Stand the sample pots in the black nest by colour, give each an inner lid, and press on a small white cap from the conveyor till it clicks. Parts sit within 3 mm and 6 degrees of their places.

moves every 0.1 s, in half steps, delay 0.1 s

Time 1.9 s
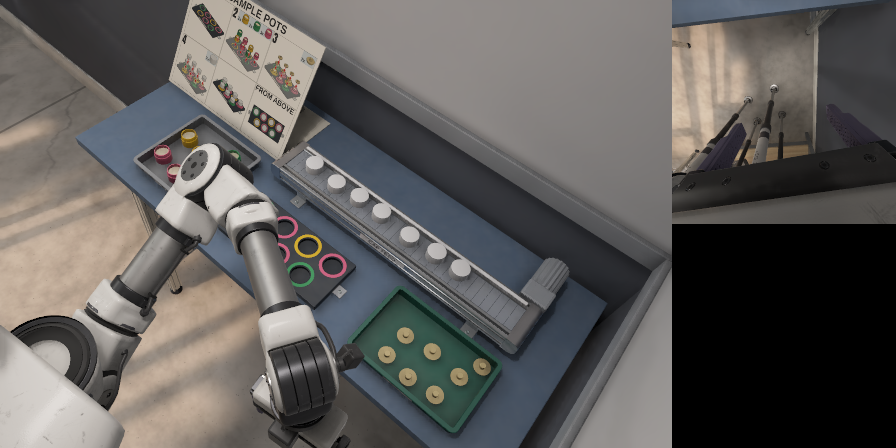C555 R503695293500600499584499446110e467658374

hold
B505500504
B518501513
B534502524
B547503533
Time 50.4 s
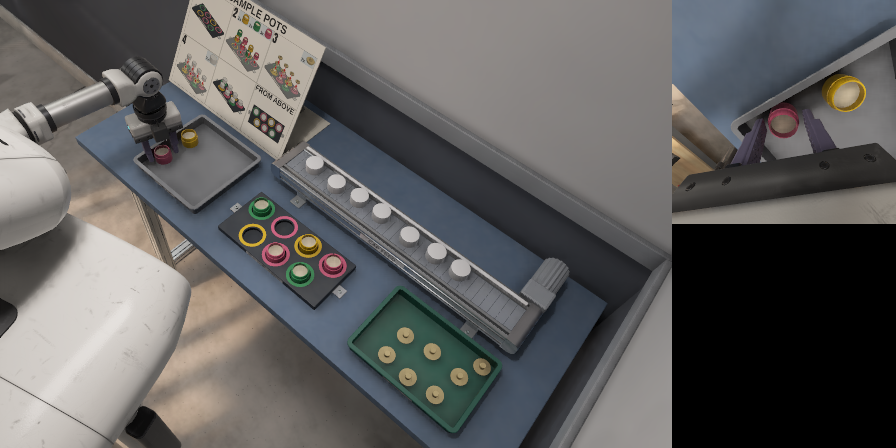C555 R414747464500600500584500554050e357685393

R500500500500498500460
hold
R500500500500502500460
R500500500500502500490
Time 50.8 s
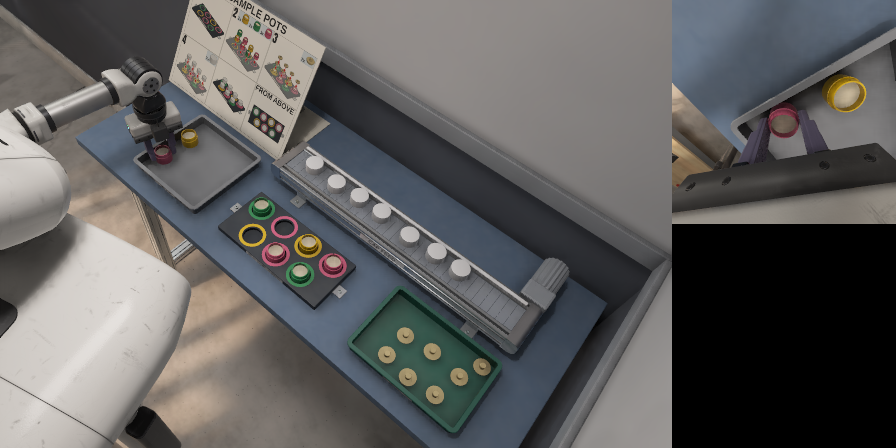C555 R414747464500600500584500554039e357685393

R500500500500500500490
R500500500500500500490
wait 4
R500488500
R500474500
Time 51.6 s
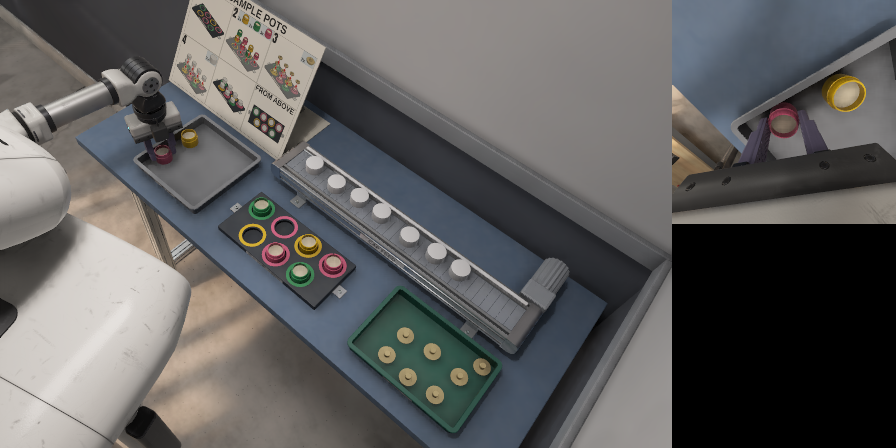C555 R414747464500600500584500554039e357685393

R505452496
R516438487
R548446470
R576466452
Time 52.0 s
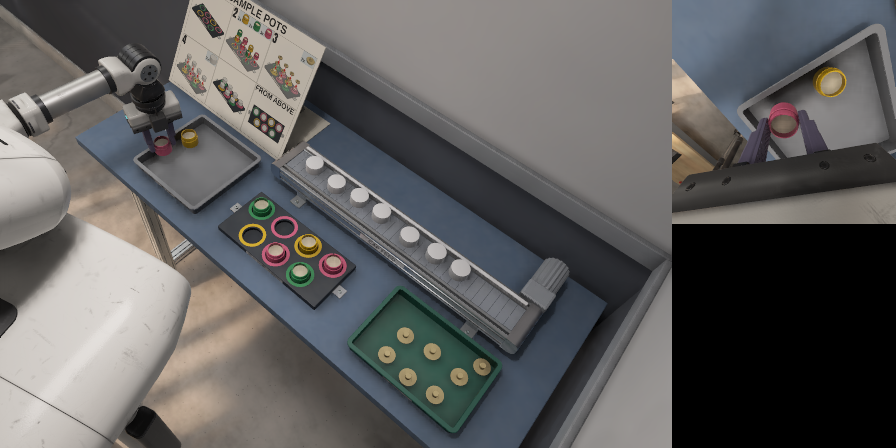C555 R416736462500600500584499554039e357681393

R590484445
R593494441
R593498441
R593500441
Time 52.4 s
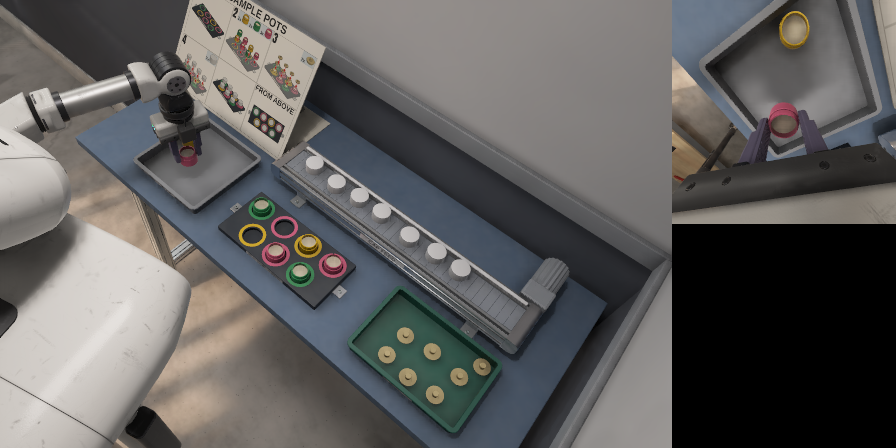C555 R435733450500600500584500554039e361676396

R593500441
R593500441500500500500
R594500443
R594500443
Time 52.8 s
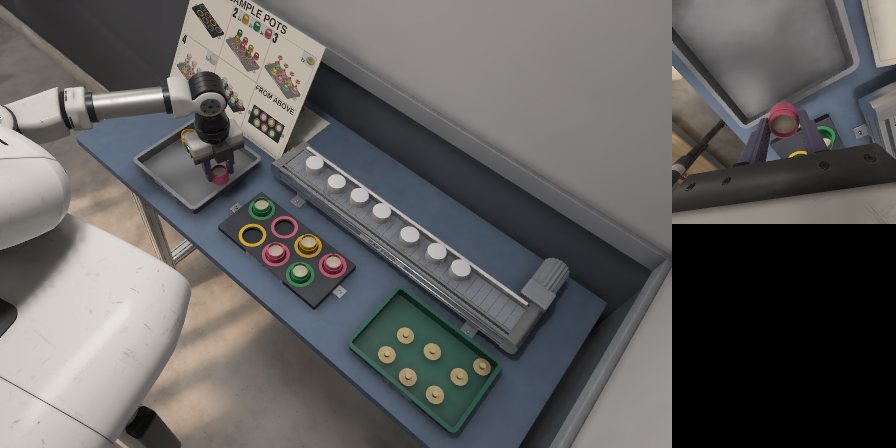C555 R455733438500600500584500554039e369674403

R593500441
R593500441
R593502441
R590508445
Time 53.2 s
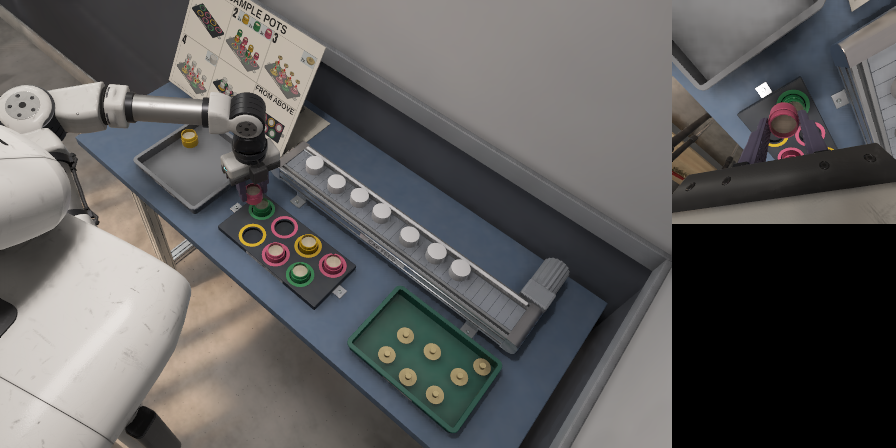C555 R475733426500600500584500554039e383671412

R576524452
R559536464
R532536478
R512528491
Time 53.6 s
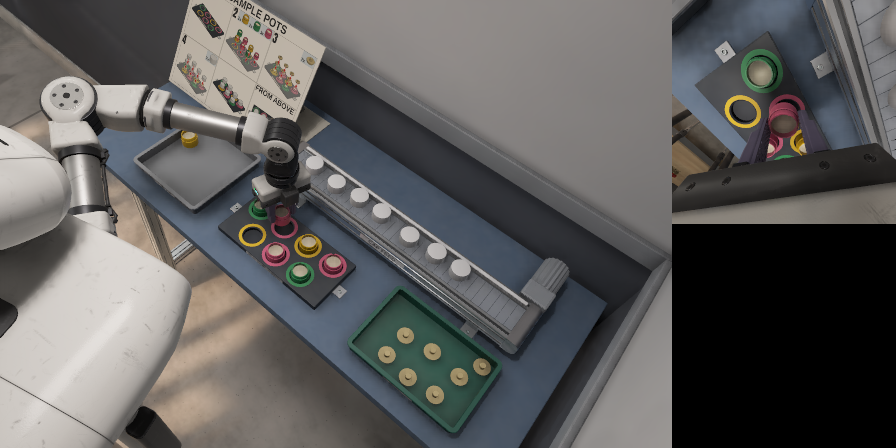C555 R490739416500600500584500554039e399671419

R502516499
R500506500
hold
hold
R500512500
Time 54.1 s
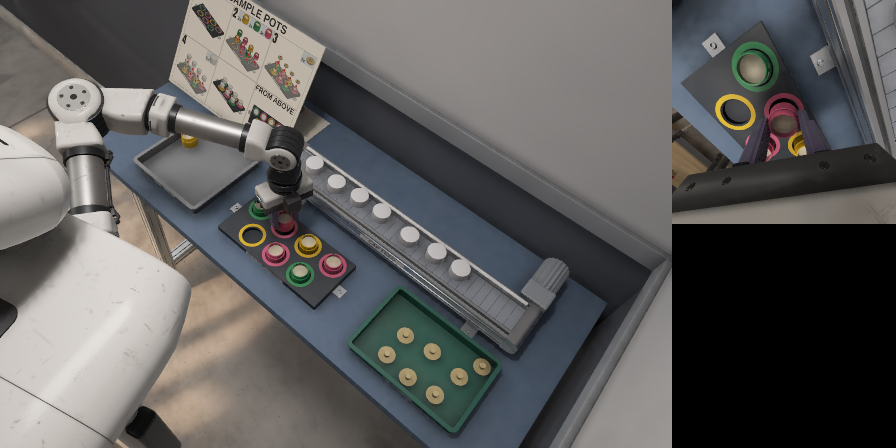C555 R491742416500600500584500554039e400673420

R500524500
R500524500
R500516500500500500511
hold
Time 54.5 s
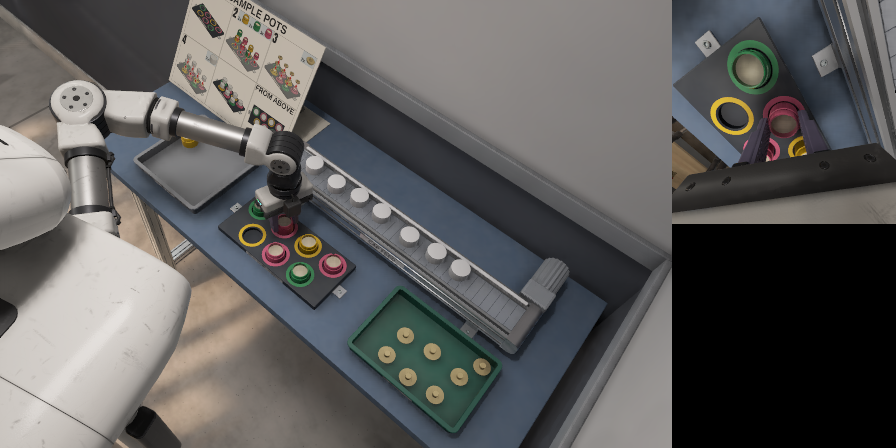C555 R491745416500600500584500554039e401674421

R500502500
hold
hold
hold
R500488500
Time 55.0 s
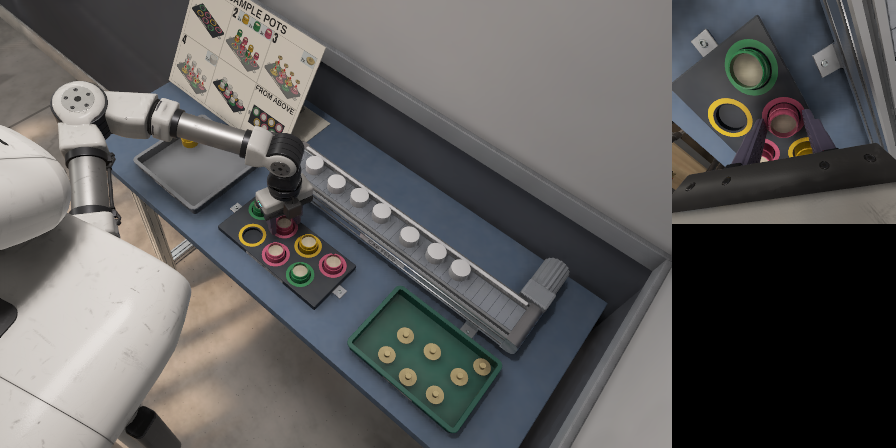C555 R491746416500600500584500554050e401675421

R497472503
R486454514
R473444528
R449456551
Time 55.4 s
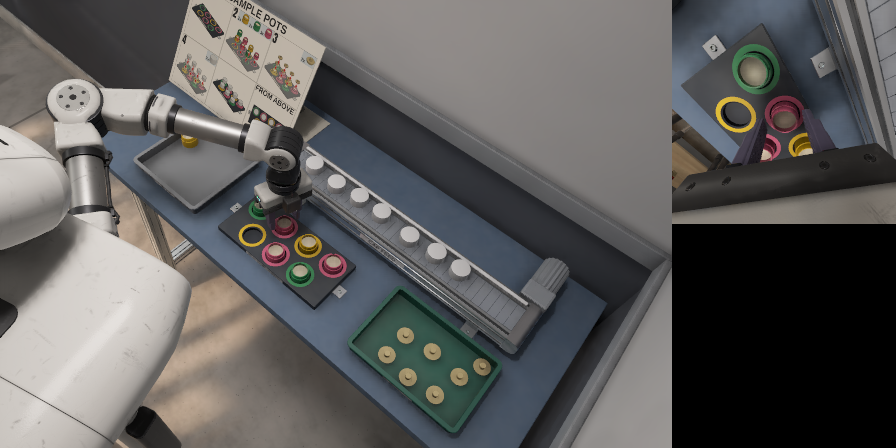C555 R490741417500600500584500554050e399672420

R431474569
R420490579
R419498582
R421502581
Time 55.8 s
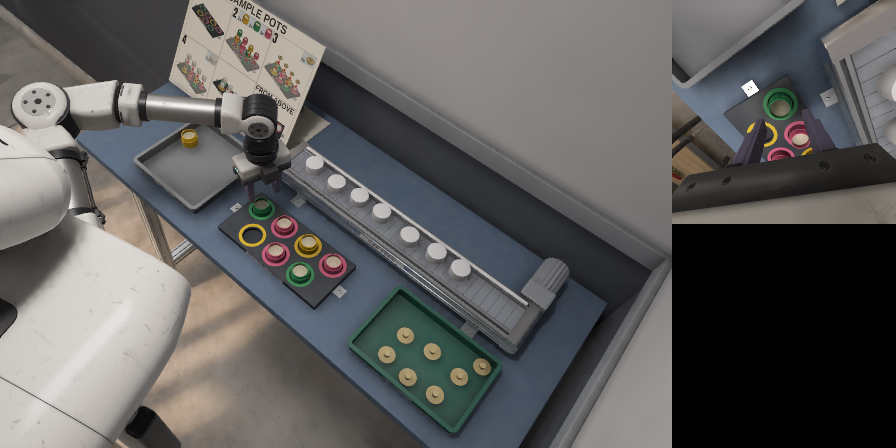C555 R476734430501600500584500554050e387672414

R420502579
R418500580
R419500582
R419500582
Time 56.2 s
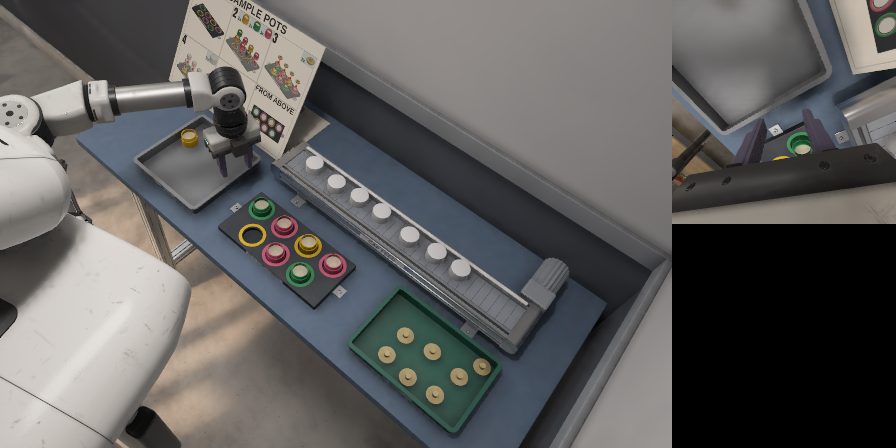C555 R459734447501600500584500554050e376675409

R421502581
R421502581
R422504579
R426508573
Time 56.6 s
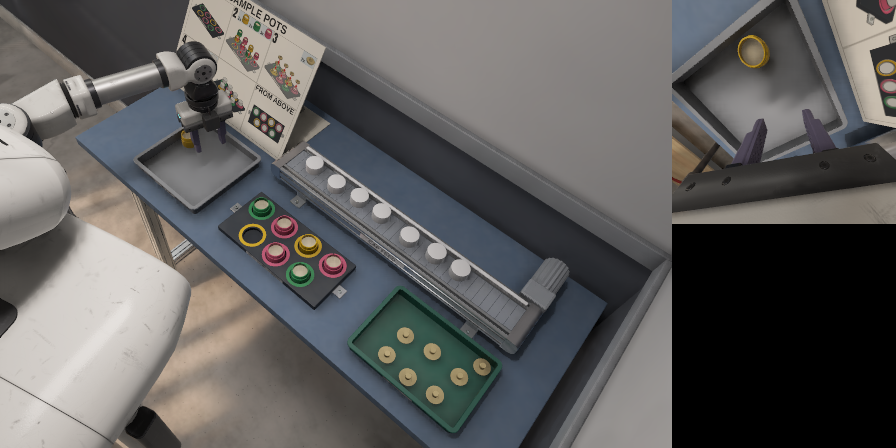C555 R442734465500600500584500554050e372677407

R437514562
R459520542500500500500
R480522521
R494514507
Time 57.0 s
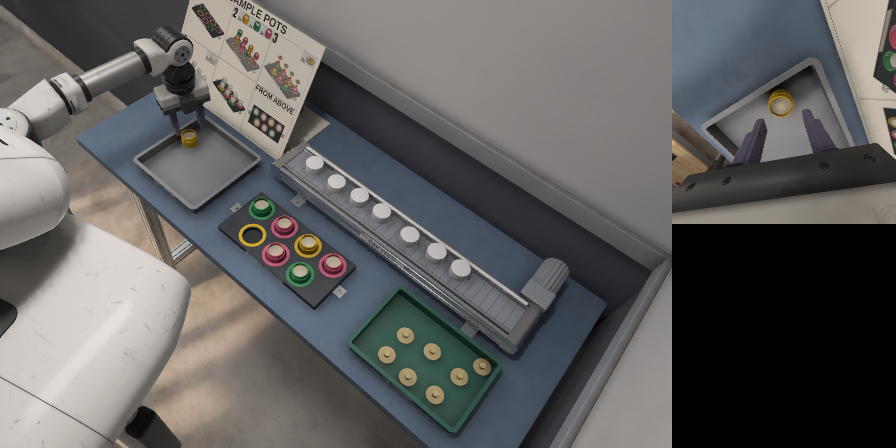C555 R428737478500600500584500554050e371680407

hold
hold
R500520500
R498540501
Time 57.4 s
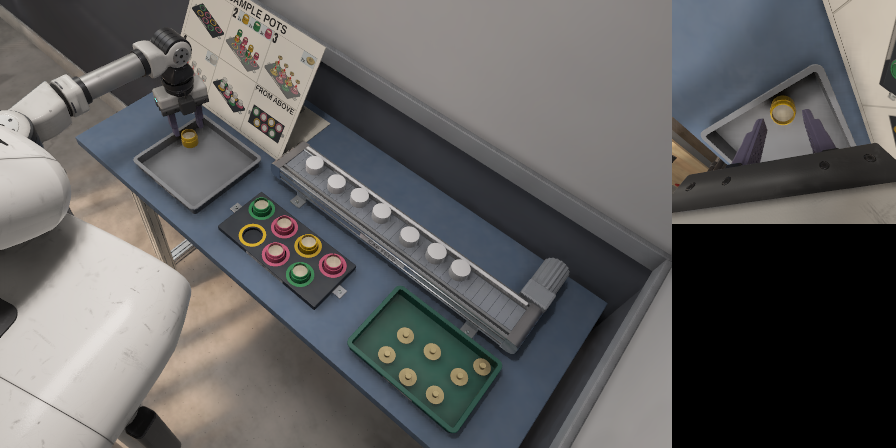C555 R428739478500600500584500554050e371681407

R498540501
R500526500
R499512498
hold
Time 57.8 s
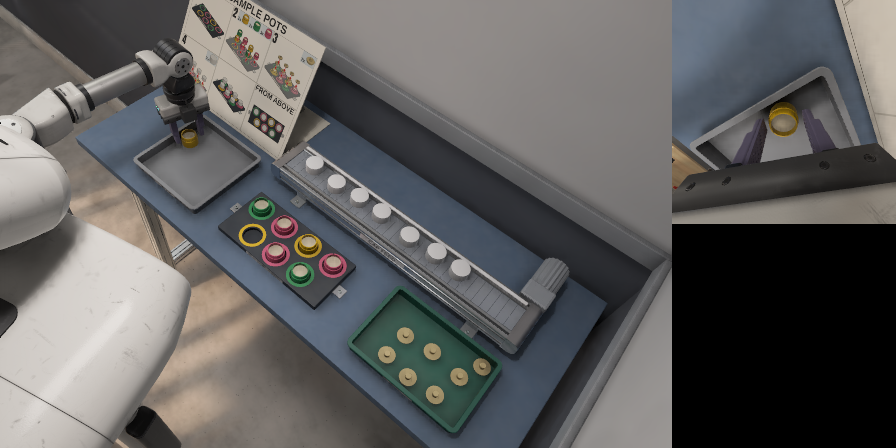C555 R427746479500600500584500554050e371685407

R500502500
R500500500500500500460
R500500500500500500460
R500500500500500500460
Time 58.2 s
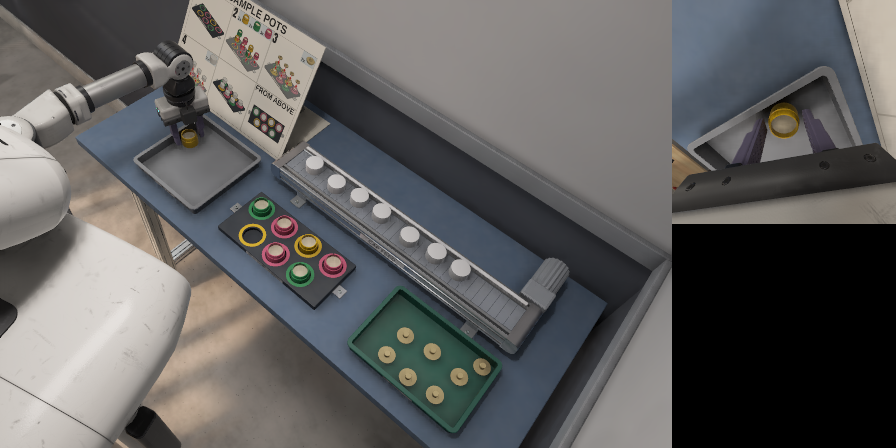C555 R427747478500600500584500554050e371685407

hold
hold
R500500500500500500490
R500500500500500500490
R500500500500500500490
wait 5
R500488500
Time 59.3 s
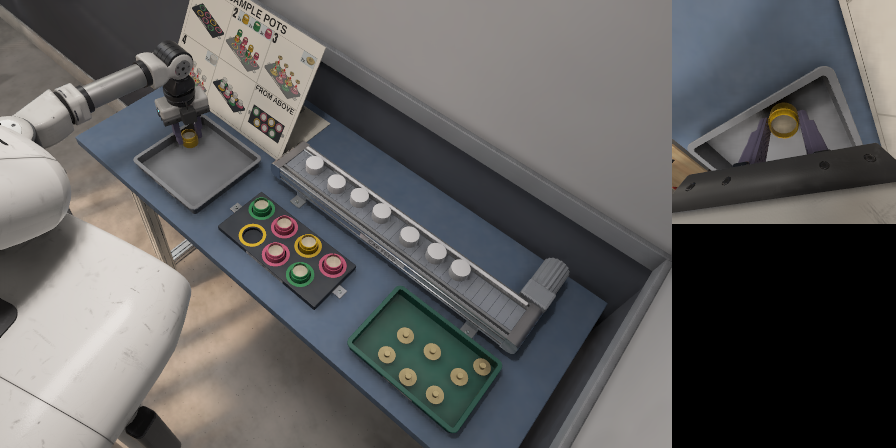C555 R427747478500600500584500554039e371685407

R502472499
R507448491
R514436477
R533446448
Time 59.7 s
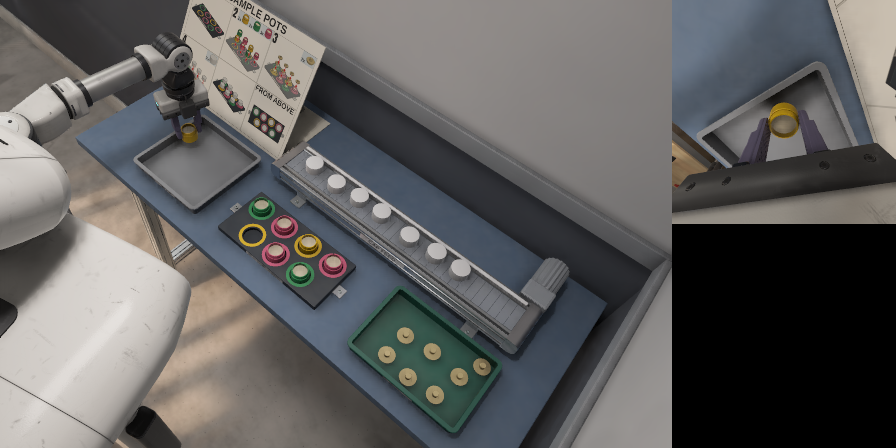C555 R428741478500600500584500554039e371682407

R550468422
R561486409
R563496406
R565500403
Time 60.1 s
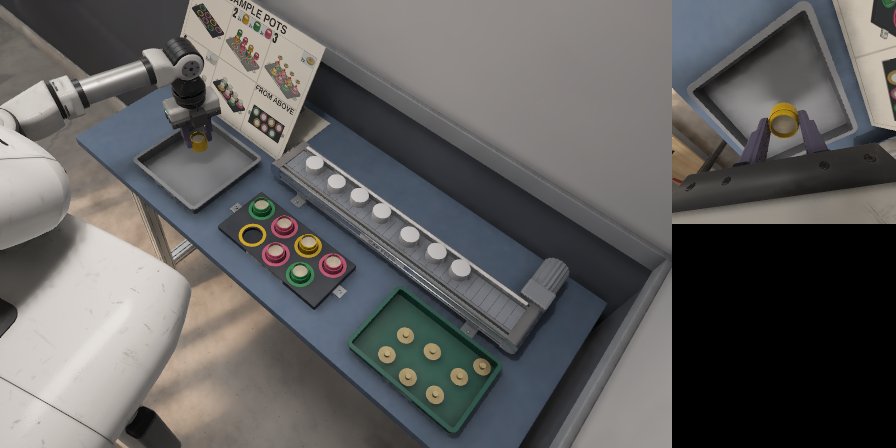C555 R437733463500600500584500554039e369676404

R563500404
R563500404500500500500
R565500405
R565500405
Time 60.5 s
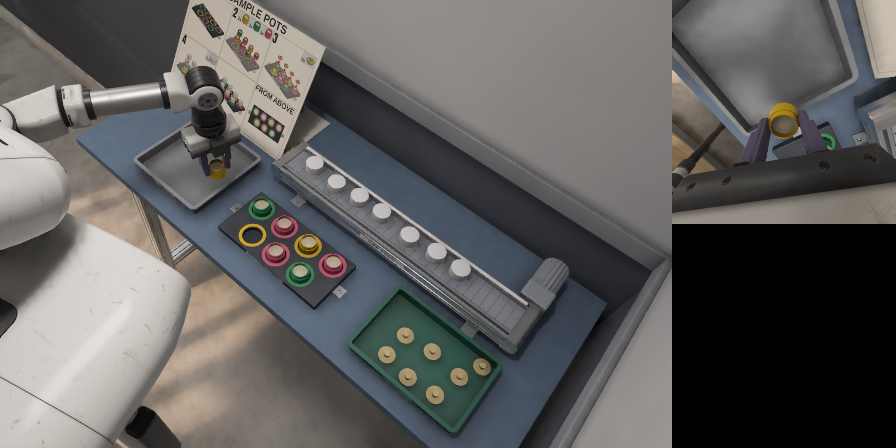C555 R452733441500600501584500554039e369673403

R563500406
R563502406
R562508406
R553522418
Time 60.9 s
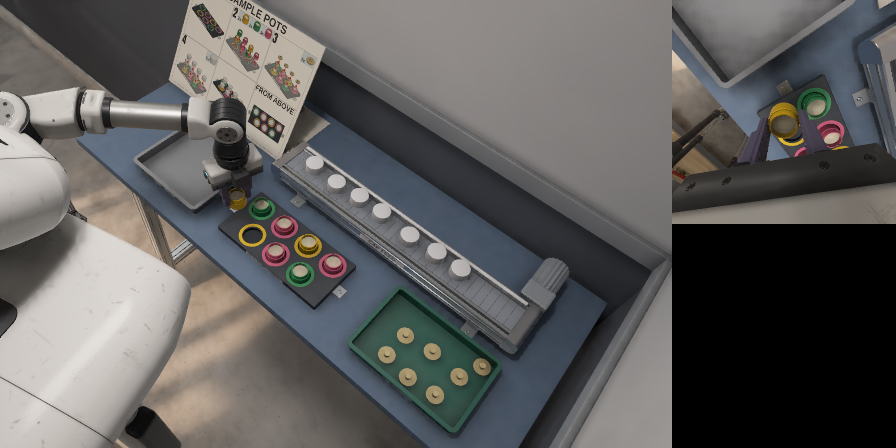C555 R466733421500600501584500554039e375670407

R541534436
R525538464
R510532487
hold
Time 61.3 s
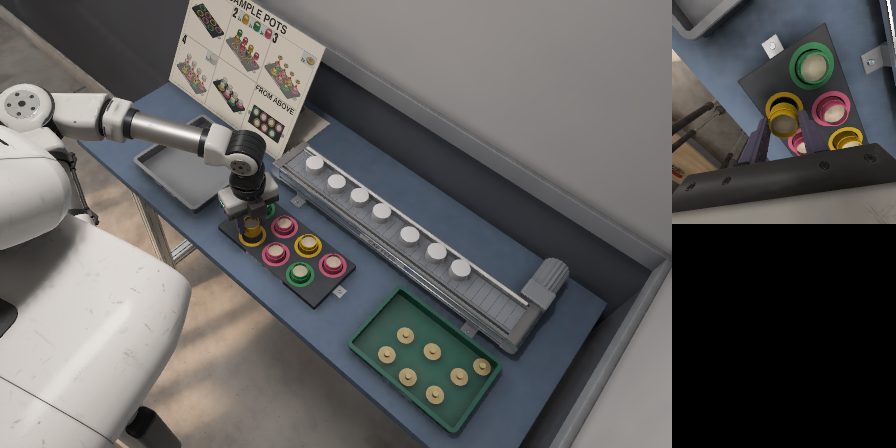C555 R473739410500600500584500554039e383670412

R498504501
R498500501
hold
R500502500
R500514500
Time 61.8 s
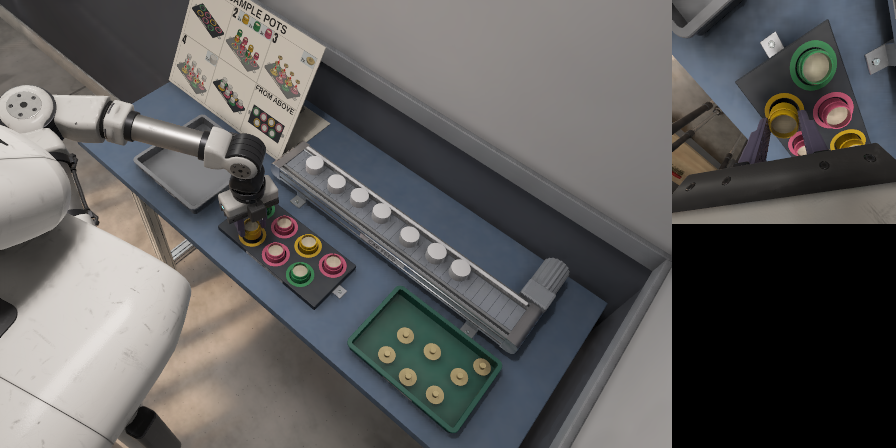C555 R473741410500600500584500554039e383671412

R500524500
R501524502
R500516500500500500512
R500508500
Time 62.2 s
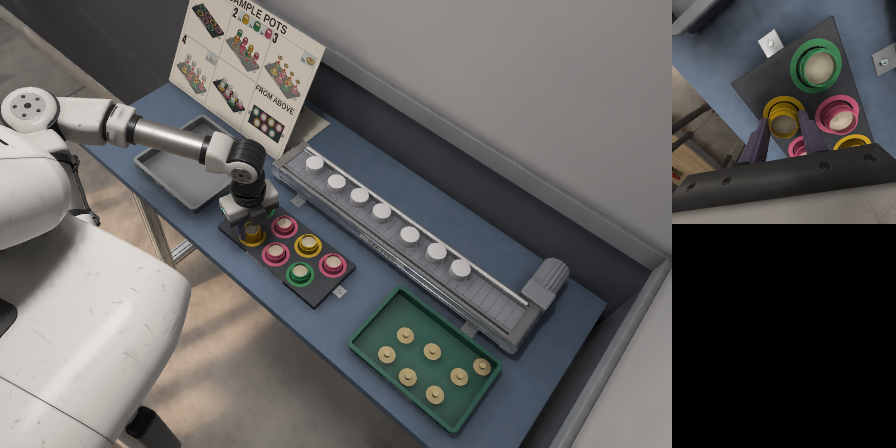C555 R473745410500600500584500554039e384673413

hold
hold
hold
hold
R500488500
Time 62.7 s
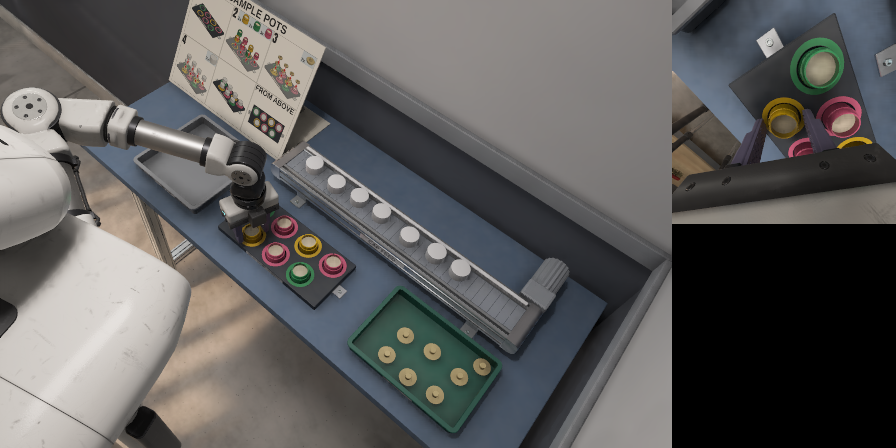C555 R473746410500600500584500554051e384673413

R504474499500500500474
R513454488
R526444474
R550454454
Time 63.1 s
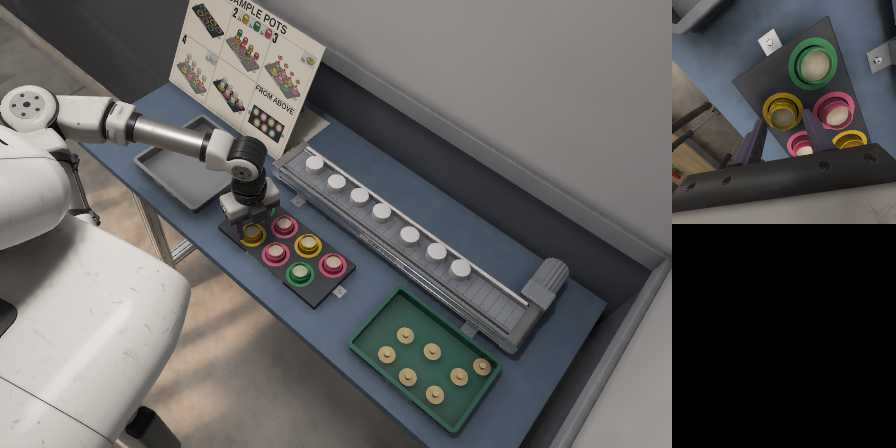C555 R474741409500600500584500554042e384671413

R574474436
R582490426e603508543
R584496423e613520541
R584500423
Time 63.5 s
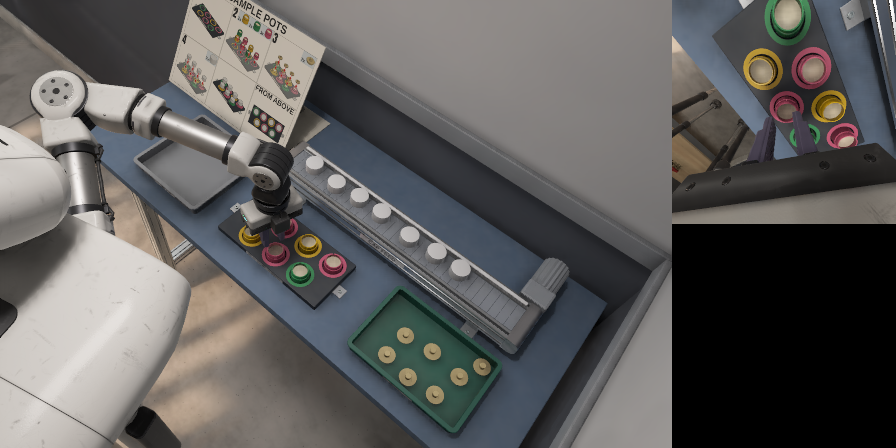C555 R488734396500600500584500554025e401667419

R584500423
R584500423
R584500423500500500500
R584500425
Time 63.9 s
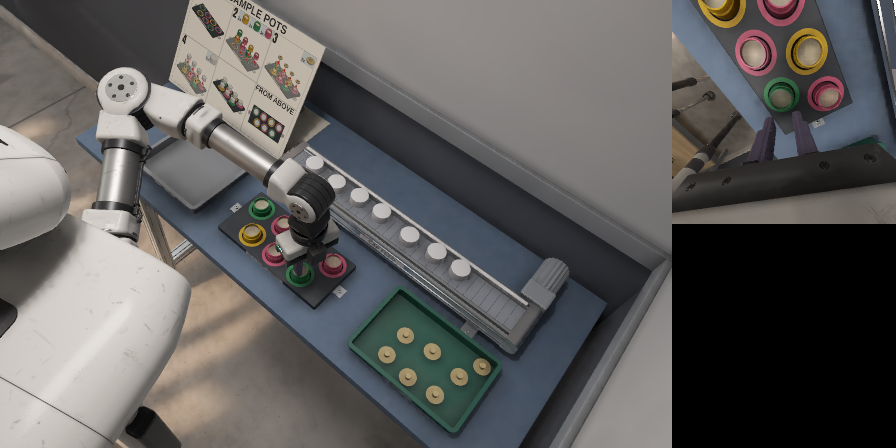C555 R506734380500600500584500554025e426666422

R584500425e621516486
R586500425e620534482
R584502425e615526471
R584504423e608510459
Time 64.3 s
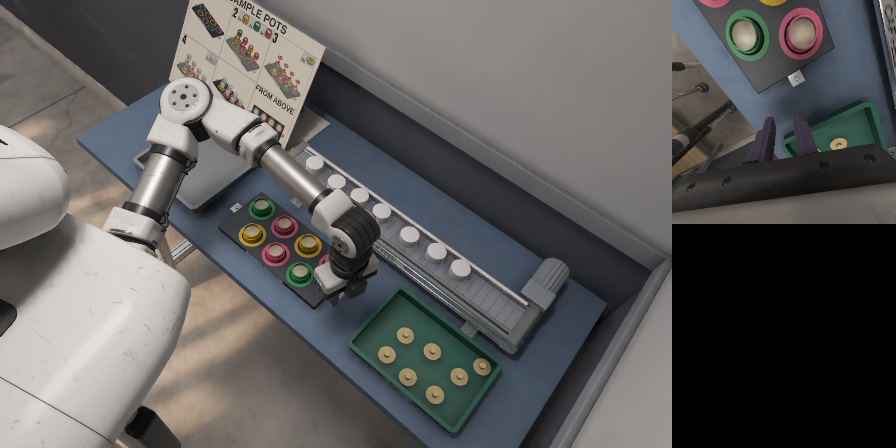C555 R524734364499600500584501554025e453668419

R582508424e603506450
R572520432e590514451
R558532447
R535534469
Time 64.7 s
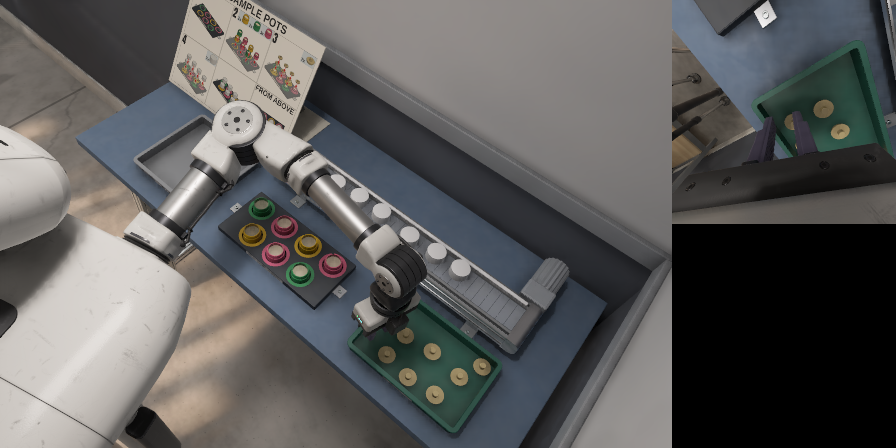C555 R539736350499600500584501554025e475671409

R514530488
R504516499
R500506500
R500500500
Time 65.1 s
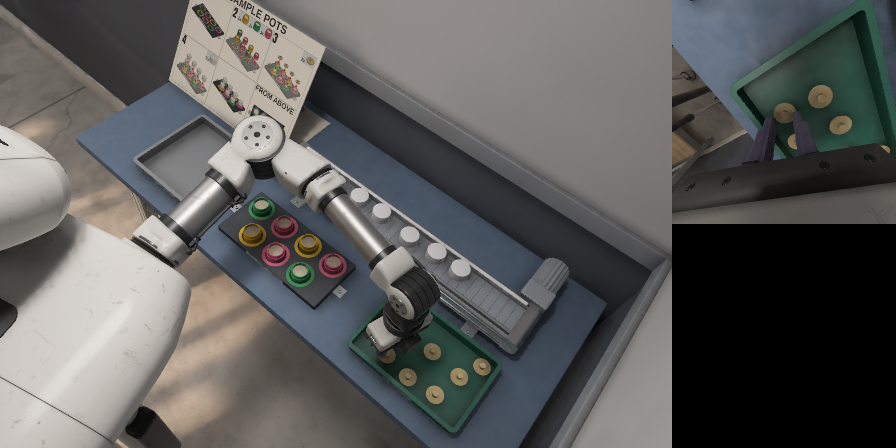C555 R545742344500600500584500554025e480674406

hold
R500500500
R502506499
R502514499
R501522497
R501524497
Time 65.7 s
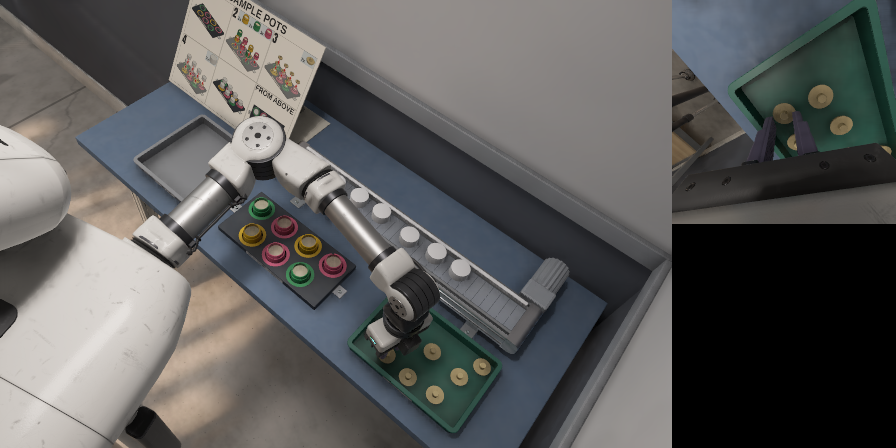C555 R546744344500600500584500554025e481675406

R501520497
R502514499
R500508500
hold
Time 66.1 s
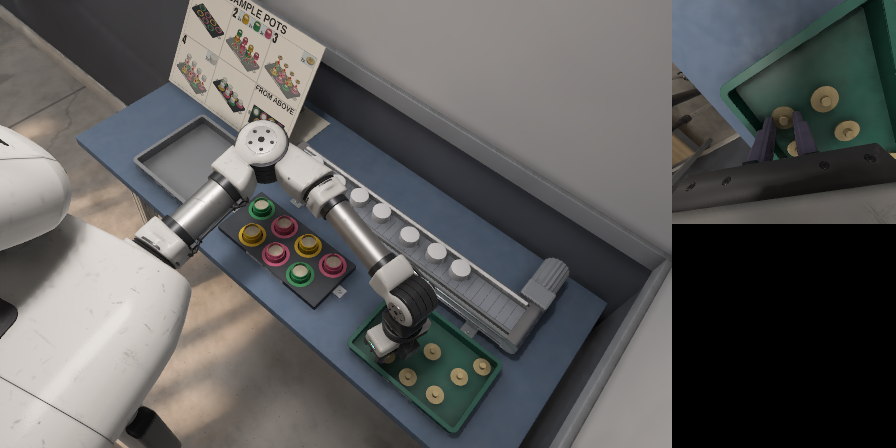C555 R546748343500600500584500554025e482677406

hold
R500500500500500500476
hold
hold
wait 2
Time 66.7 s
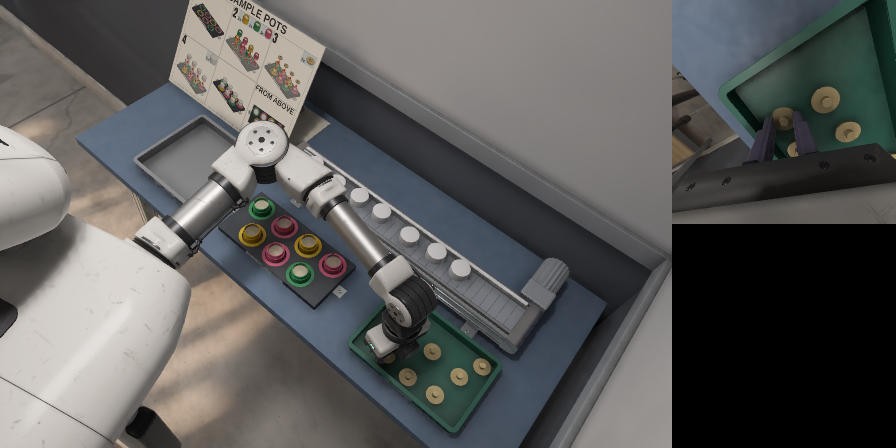C555 R546748343500600500584500554022e482677406

hold
hold
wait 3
R500488500
R499472503
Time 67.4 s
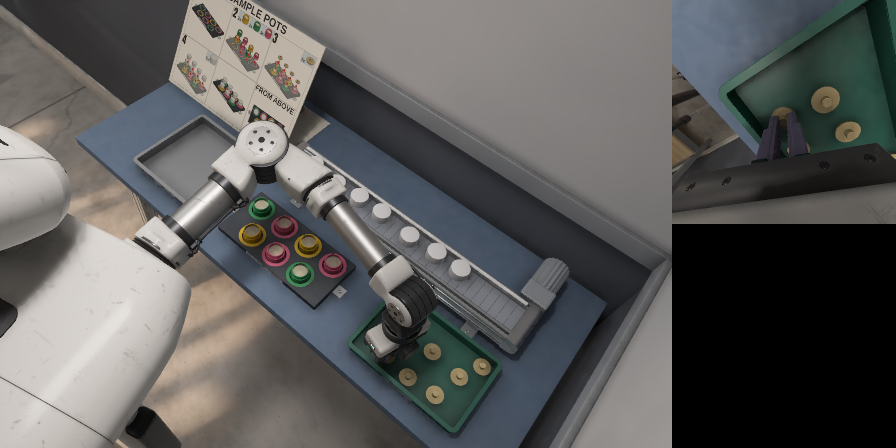C555 R546748343500600500584500554011e482677406

R495448509
R486432519
R464440545
R442462571
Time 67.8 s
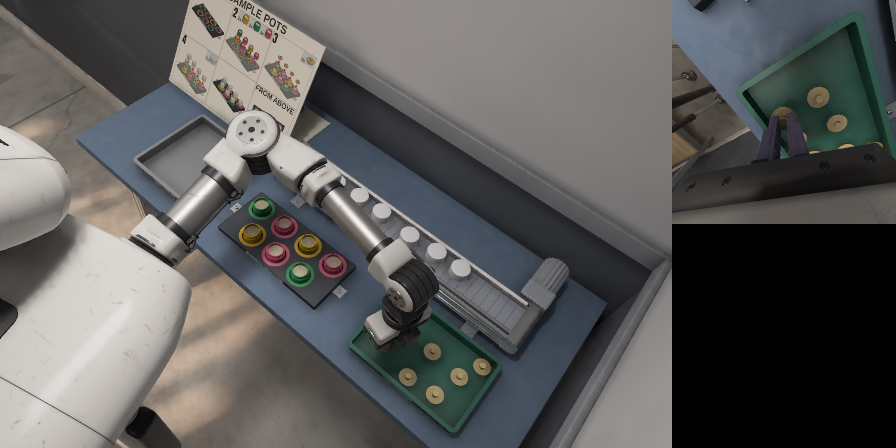C555 R544737346500600500584500554011e478672407

R430482584
R427494587
R427498587
R427500587
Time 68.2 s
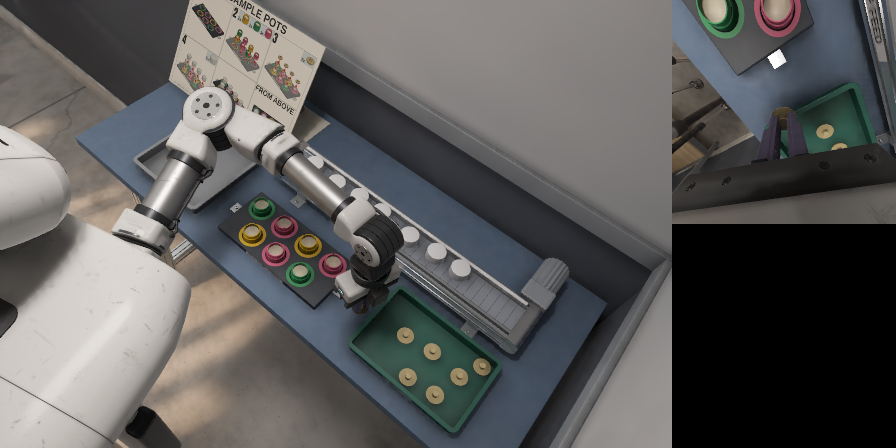C555 R529733364500600500584500554011e459669417

R429500587
R429500587
R428500589
R428500589
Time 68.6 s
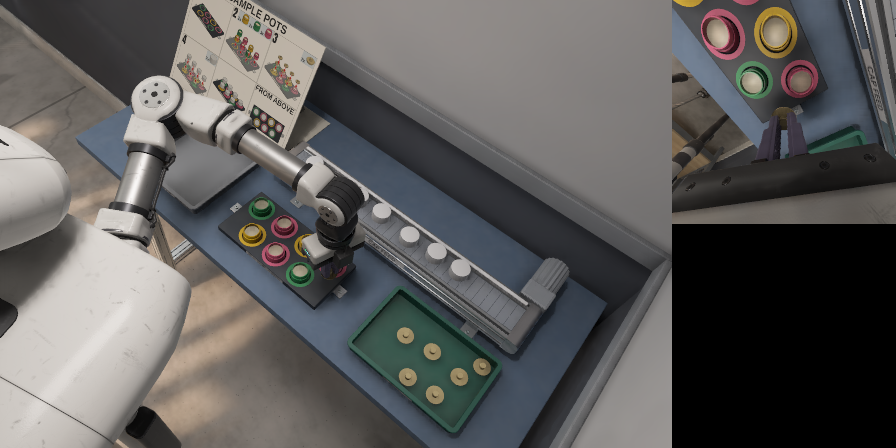C555 R516733380500600500584500554011e436671423

R427500587
R429500587
R429500587
R427500587
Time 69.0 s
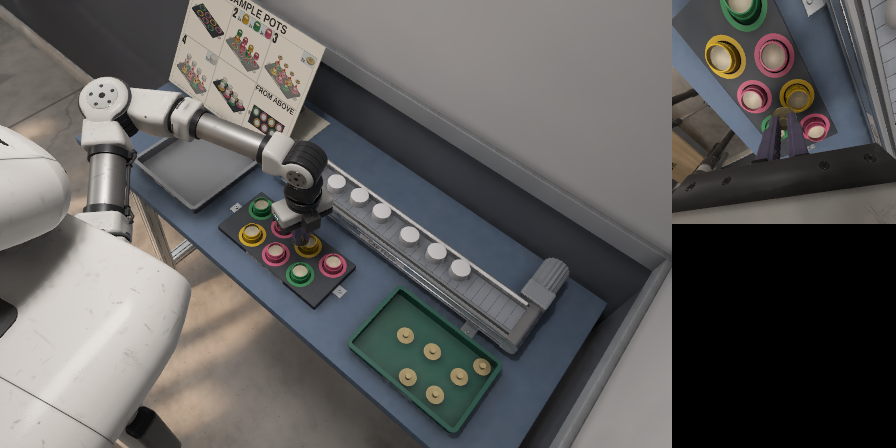C555 R500733399500600500584500554011e413673424

R427502587
R431504586
R437510579
R446514569
